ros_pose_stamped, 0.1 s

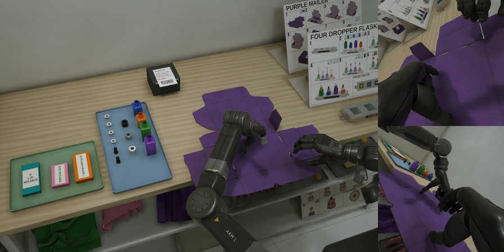R 499 -106 871, 41 40 -82, 58 57 58, 52, tips 15 13 124, 21 80 125, 4 80 126, -12 81 122, -27 83 109. L 630 15 824, 0 -1 -100, -41 91 -1, 72, tips 15 12 123, 15 -106 124, 6 -44 75, -10 -40 66, -21 -39 60. Base. Camera -89 526 1838, 64 -23 -73, -32 -95 2
right_pose: {position: {x: 0.4987, y: -0.1063, z: 0.8711}, orientation: {x: 0.369, y: 0.879, z: 0.279, w: 0.117}}
right_gripper: {position: 0.0517}
right_thumb: {thumb_x: 0.0150, thumb_y: 0.0135, thumb_z: 0.1244}
right_index: {index_x: 0.0208, index_y: 0.0803, index_z: 0.1251}
right_middle: {middle_x: 0.0041, middle_y: 0.0801, middle_z: 0.1255}
right_ring: {ring_x: -0.0124, ring_y: 0.0808, ring_z: 0.1217}
right_little: {little_x: -0.0271, little_y: 0.0832, little_z: 0.1092}
left_pose: {position: {x: 0.6299, y: 0.0145, z: 0.8245}, orientation: {x: 0.210, y: -0.978, z: 0.004, w: 0.000}}
left_gripper: {position: 0.0718}
left_thumb: {thumb_x: 0.0149, thumb_y: 0.0120, thumb_z: 0.1230}
left_index: {index_x: 0.0150, index_y: -0.1056, index_z: 0.1237}
left_middle: {middle_x: 0.0057, middle_y: -0.0440, middle_z: 0.0746}
left_ring: {ring_x: -0.0100, ring_y: -0.0398, ring_z: 0.0661}
left_little: {little_x: -0.0210, little_y: -0.0393, little_z: 0.0599}
base: {forward: 0.0000, left: 0.0000, turn_left: 0.000}

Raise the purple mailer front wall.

right_pose: {position: {x: 0.4591, y: -0.0892, z: 0.8451}, orientation: {x: 0.368, y: 0.880, z: 0.279, w: 0.114}}
right_gripper: {position: 0.0520}
right_thumb: {thumb_x: 0.0148, thumb_y: 0.0132, thumb_z: 0.1244}
right_index: {index_x: 0.0208, index_y: 0.0798, index_z: 0.1256}
right_middle: {middle_x: 0.0041, middle_y: 0.0794, middle_z: 0.1250}
right_ring: {ring_x: -0.0124, ring_y: 0.0806, ring_z: 0.1217}
right_little: {little_x: -0.0273, little_y: 0.0835, little_z: 0.1096}
left_pose: {position: {x: 0.6385, y: 0.0085, z: 0.8125}, orientation: {x: 0.163, y: -0.987, z: 0.008, w: -0.003}}
left_gripper: {position: 0.0715}
left_thumb: {thumb_x: 0.0149, thumb_y: 0.0121, thumb_z: 0.1234}
left_index: {index_x: 0.0151, index_y: -0.1049, index_z: 0.1238}
left_middle: {middle_x: 0.0060, middle_y: -0.0436, middle_z: 0.0753}
left_ring: {ring_x: -0.0099, ring_y: -0.0405, ring_z: 0.0657}
left_little: {little_x: -0.0206, little_y: -0.0388, little_z: 0.0606}
